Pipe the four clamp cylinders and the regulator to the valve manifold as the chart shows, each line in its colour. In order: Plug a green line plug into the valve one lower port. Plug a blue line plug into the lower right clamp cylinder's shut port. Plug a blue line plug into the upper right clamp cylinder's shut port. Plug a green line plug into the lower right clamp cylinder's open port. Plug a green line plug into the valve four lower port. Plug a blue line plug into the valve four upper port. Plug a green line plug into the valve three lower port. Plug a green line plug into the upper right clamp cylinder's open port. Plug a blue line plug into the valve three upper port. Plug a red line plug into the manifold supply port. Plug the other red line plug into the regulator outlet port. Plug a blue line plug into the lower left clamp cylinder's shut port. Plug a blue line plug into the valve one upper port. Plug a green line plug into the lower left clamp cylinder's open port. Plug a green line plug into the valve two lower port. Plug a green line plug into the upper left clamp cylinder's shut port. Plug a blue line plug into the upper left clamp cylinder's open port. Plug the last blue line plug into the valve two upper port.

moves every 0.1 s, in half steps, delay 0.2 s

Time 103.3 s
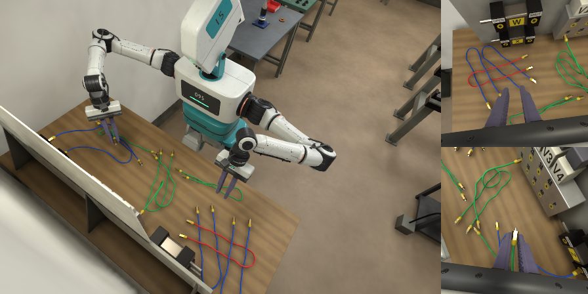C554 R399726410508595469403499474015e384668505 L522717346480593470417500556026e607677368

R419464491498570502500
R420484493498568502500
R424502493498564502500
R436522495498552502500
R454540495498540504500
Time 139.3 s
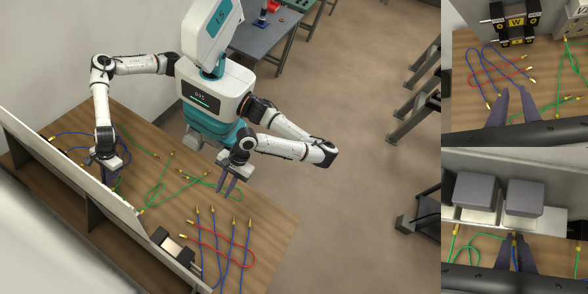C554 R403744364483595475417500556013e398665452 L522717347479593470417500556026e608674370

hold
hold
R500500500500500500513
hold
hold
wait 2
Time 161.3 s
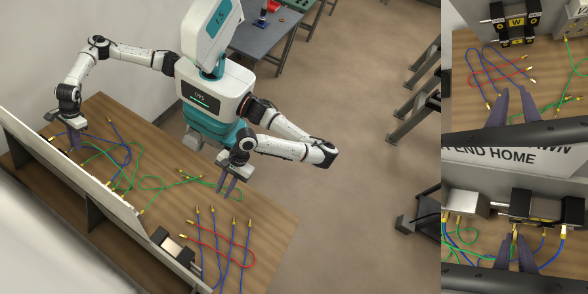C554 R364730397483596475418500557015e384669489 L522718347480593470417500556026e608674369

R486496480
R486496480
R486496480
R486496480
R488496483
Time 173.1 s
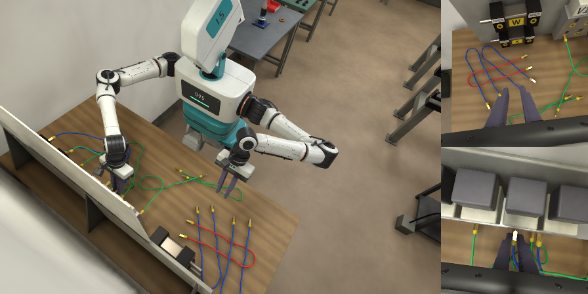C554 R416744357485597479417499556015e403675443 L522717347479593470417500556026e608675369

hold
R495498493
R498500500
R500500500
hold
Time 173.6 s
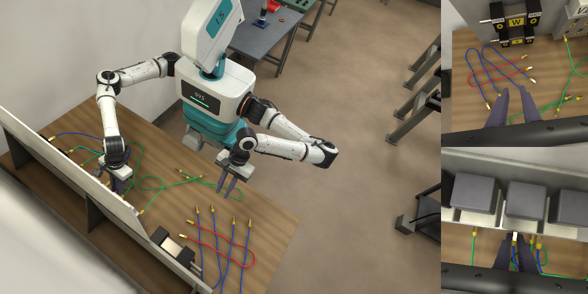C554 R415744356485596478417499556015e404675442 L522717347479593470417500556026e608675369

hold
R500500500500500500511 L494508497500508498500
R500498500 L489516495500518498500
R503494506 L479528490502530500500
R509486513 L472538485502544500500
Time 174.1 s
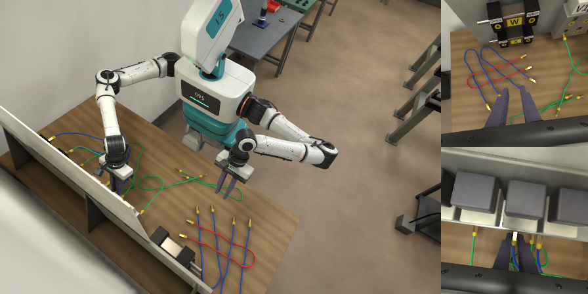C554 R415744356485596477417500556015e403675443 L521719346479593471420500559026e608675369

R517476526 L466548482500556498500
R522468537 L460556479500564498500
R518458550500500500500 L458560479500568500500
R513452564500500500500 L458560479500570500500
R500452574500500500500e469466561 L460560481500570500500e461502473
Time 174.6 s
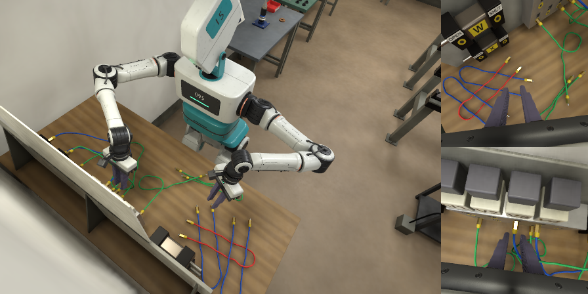C554 R420737365484596477417500556026e399670449 L511733341469594488463500593026e604679366

R483454581500500502500 L460560481500568498500
R472456585498500502500 L462558480500566498500
R466458587 L466560482500562500500
R464464590500500500500 L474554485498550500500
R463472592500500502500 L481544488498536500500
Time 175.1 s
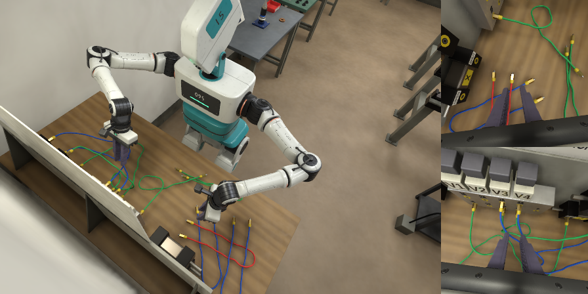C554 R416725384483595474417500556026e392664465 L501748336469595508521499598026e593680359

R461480594 L491530495498520500500
R459488598500502502500 L496520498498508500500
R461492598498502502500
R461494596500500502500e498524608
R464494584500500502500 L500500500
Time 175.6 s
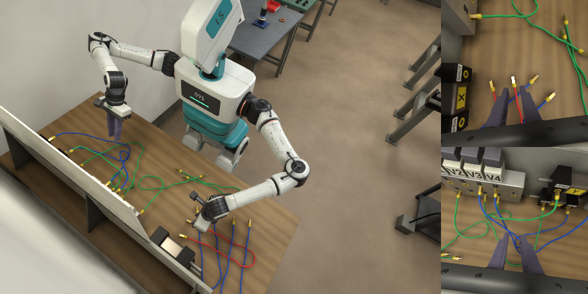C554 R405719413481594471417500556026e384668498 L498758334472595514543499590026e584684355

R472494571
R480498550
R486498531500500502500
R492500515
R498500504502500500500
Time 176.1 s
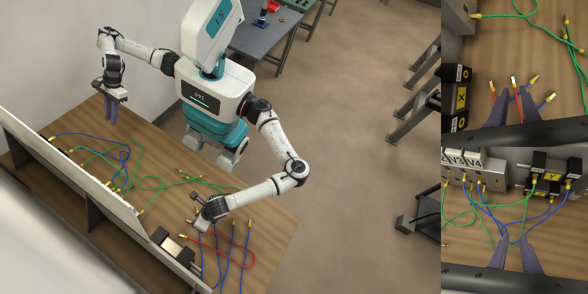C554 R398717429479593470417500556026e385674517 L498758334472595514543500590026e584684355

R500500500
hold
hold
L494512503
L485528504500498500500
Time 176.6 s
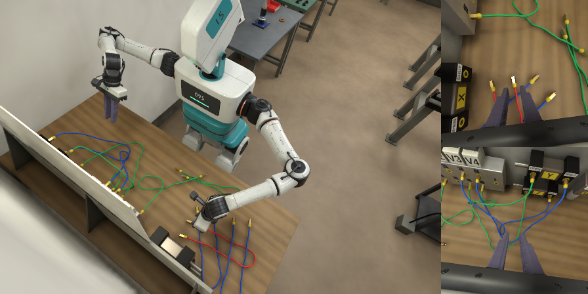C554 R397717430479593471417499556026e385674518 L498758334472595514543500590026e584684355

L479544508498494498500
L475554511498494498500
L481552510500496500500
L489542505500496500500
L496528502e490502497
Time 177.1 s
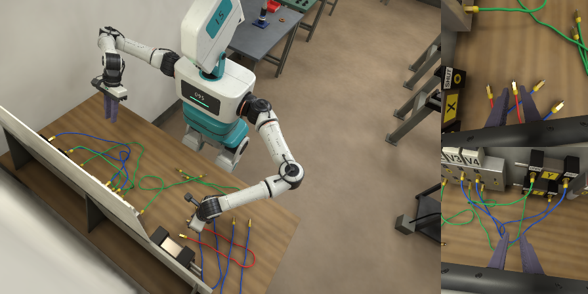C554 R397717430479593471417499556026e385674518 L492769336472595513540499592026e579688353

L498516500
L500506500
hold
hold
L500500500500500500474
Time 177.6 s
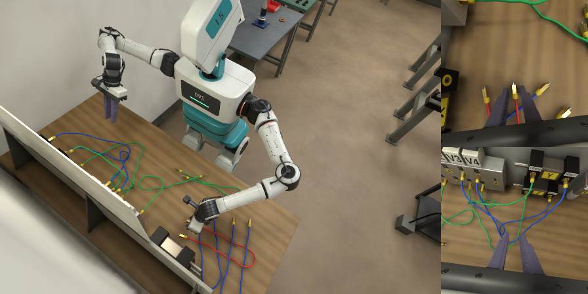C554 R397717430479593471417499556026e385674518 L492774336472595512539500592026e578689353

hold
hold
hold
hold
hold
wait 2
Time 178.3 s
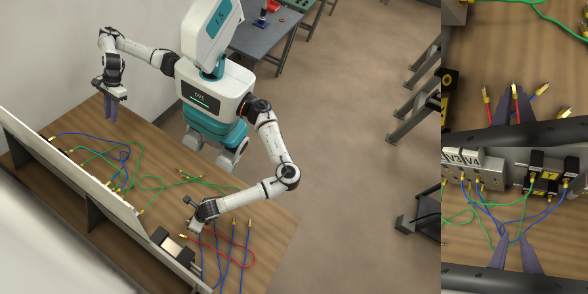C554 R397717430479593471417499556026e385674518 L492774336472595512539500592015e578689353

L500490500500502502500
L498478502
L498460504502504504500
L497446506503506506500
L499436506505506509500
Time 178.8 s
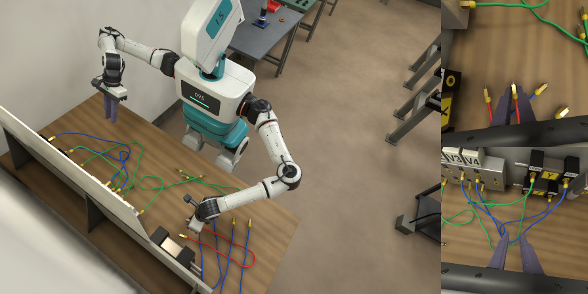C554 R397717430479593471417499556026e385674518 L492770336471595512540500592015e579688353

L501434506507504509500
L506432503505502509500
L508432501505502511500
L510434499507502511500
L512434497507502511500
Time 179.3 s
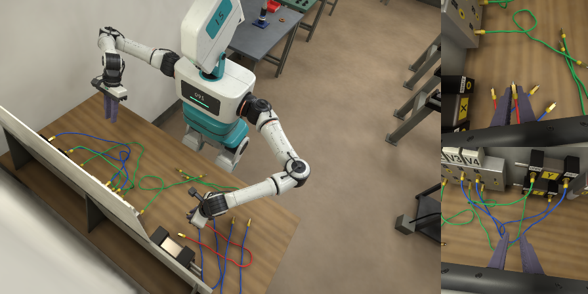C554 R397717430479593471417499556026e385674518 L493750337463591518543500590015e586684356

L514434498505500511500
L512434499505500511500
L512434499507500511500e519484510
L512434497507500511500
L514432498507500511500
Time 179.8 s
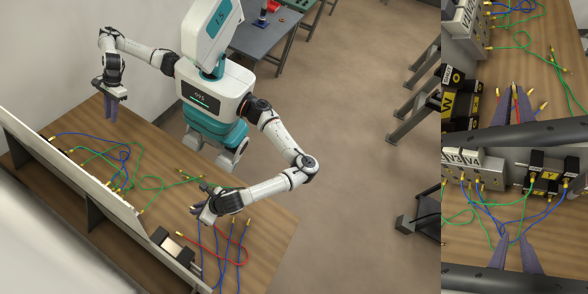C554 R397717430479593471417499556026e386674518 L496732337453585523544500590015e593681359

L512430497507500511500
L512424497507500513500
L512418497507500513500
L512414497507500513500
L510410497506500515500
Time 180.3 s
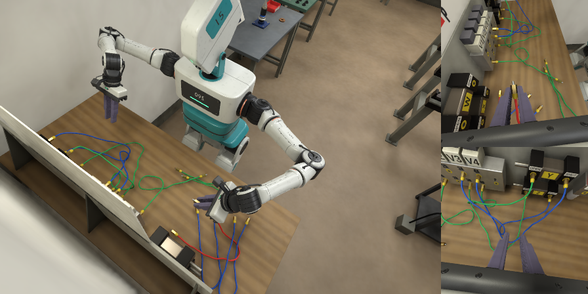C554 R397717430479593471417499556026e385674518 L500711336444578528544500590015e596678361

L510410497508500515500e502480504
L512408497508500515500
L510408497508500515500
L510410497508500515500
L510410497506500515500
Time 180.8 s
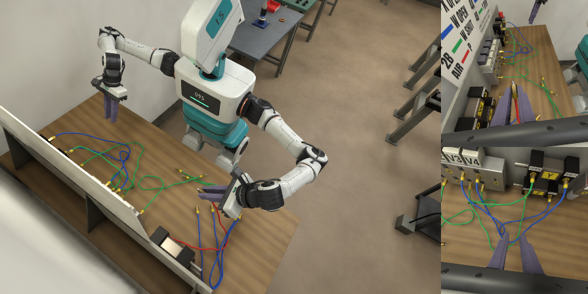C554 R397717430479593471417499556026e385674518 L503689335434568532544500590015e596674362

L510408499506500515500
L507408505506500515500
L503408510507498513500
L500410514507498513500e488470503
L500410518507498513500e489470505
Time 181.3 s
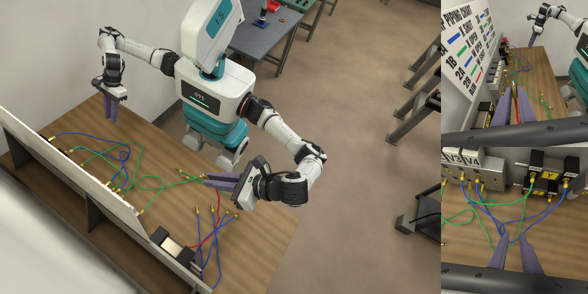C554 R397717430479593471417499556026e385674518 L506661336425555536543500590015e592668361

R500500500 L500410518507498513500e487472505
L500408518506498515500e487472505
L500408520506498515500
L498410522505498513500
L491416527505498511500
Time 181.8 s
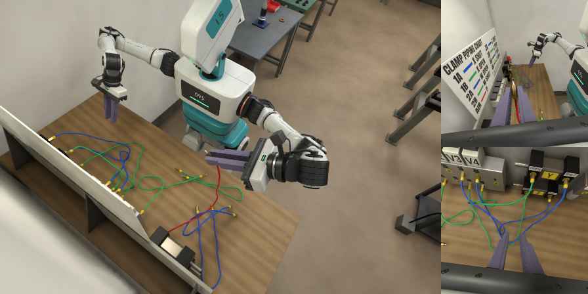C554 R397717430479593471417499556026e385674518 L506638341418544538542500591015e589661362

L484420534505498509500
L477424540503498508500
L473426545503500508500
L471430545503500506500
L473438543501500506500
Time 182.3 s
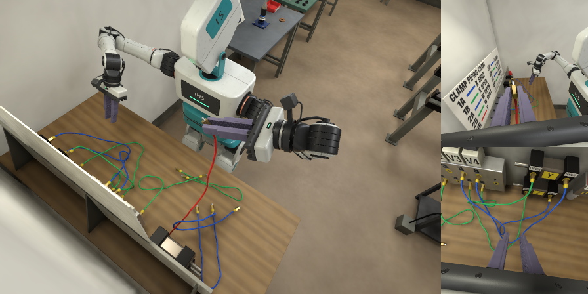C554 R397717430479593471417499556026e385674518 L501614351414534538541500591015e582650364

L480452532502500504500
L488470519502500502500
L495486507502500502500
hold
hold
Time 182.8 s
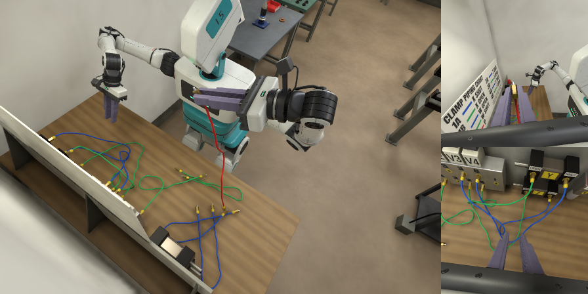C554 R397717430479593471417499556026e385674518 L496603358413531539541500591015e577645366

hold
hold
hold
L500500500
hold
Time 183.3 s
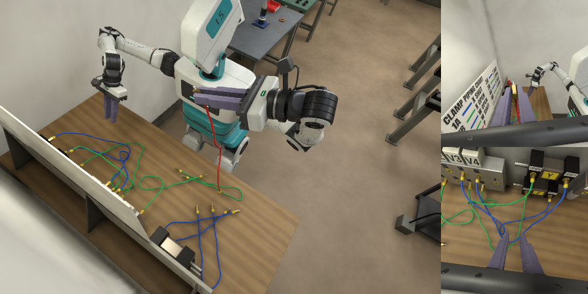C554 R397717430479593471417499556026e385674518 L497602358413531539541500591015e578645366

hold
hold
hold
hold
hold
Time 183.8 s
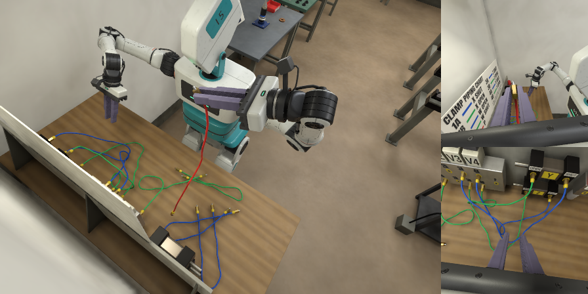C554 R397717430479593471417499556026e385674518 L496602358413531539541500591015e578645366

hold
hold
hold
hold
hold
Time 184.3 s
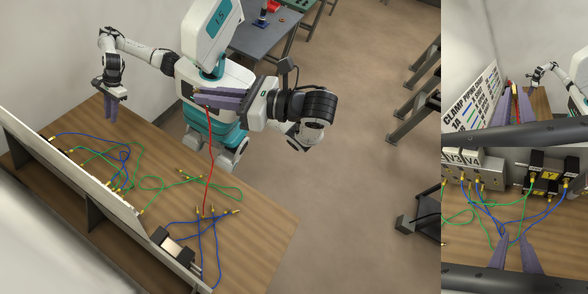C554 R397717430479593471417499556026e385674518 L497602358413531539541500591015e578645366

hold
hold
hold
hold
hold
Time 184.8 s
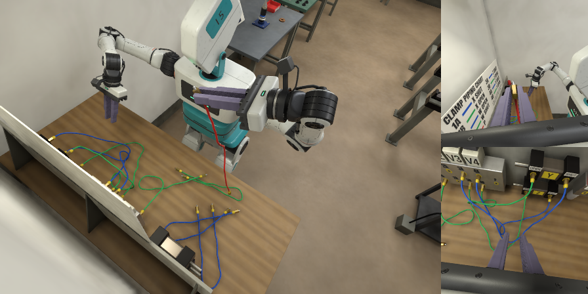C554 R397717430479593471417499556026e385674518 L497602358413531539541500591015e578645366

hold
hold
hold
hold
hold
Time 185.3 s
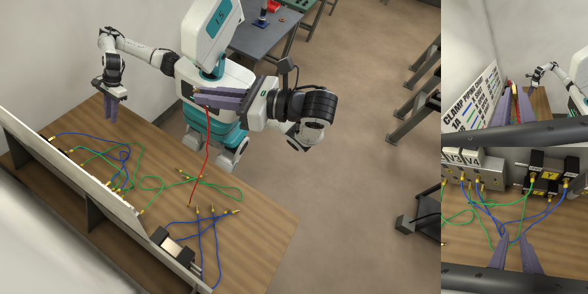C554 R397717430479593471417499556026e385674518 L496602359413531539541500591015e578645366

hold
hold
hold
hold
hold
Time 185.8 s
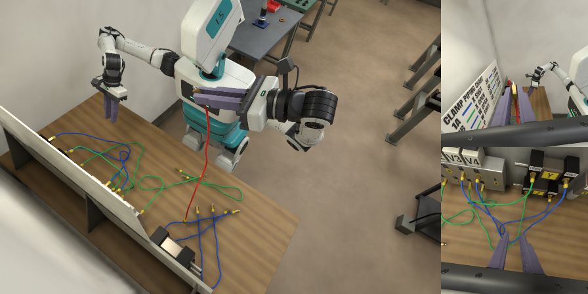C554 R397717430479593471417499556026e385674518 L496602358413531539541500591015e578645366

hold
hold
hold
hold
hold
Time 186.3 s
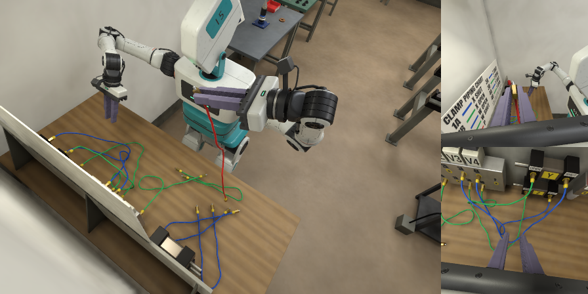C554 R397717430479593471417499556026e385674518 L497602358413531539541500591015e578645366

hold
hold
hold
hold
hold
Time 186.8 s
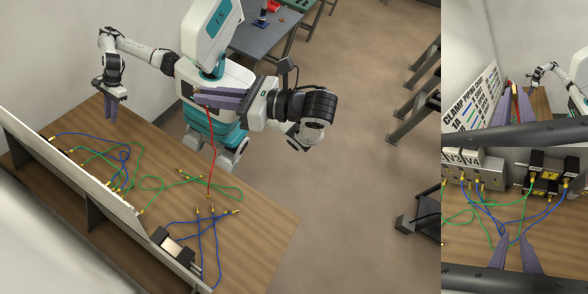C554 R397717430479593471417499556026e385674518 L497602359413531539541500591015e578645366

hold
hold
hold
hold
hold
